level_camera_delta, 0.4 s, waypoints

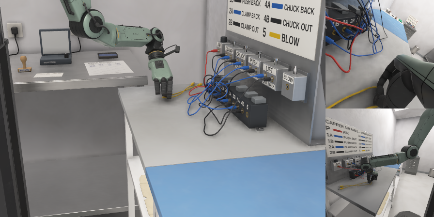R 15 471 1531, 9 100 2, 14 1 -99, 0, tips 22 46 129, 25 62 131, 8 54 75, -14 52 68. Base. Camera 477, 0 32 95, 100 1 0

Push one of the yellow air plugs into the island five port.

R457501459499500500501t500506497i501495497m500500500r500500499
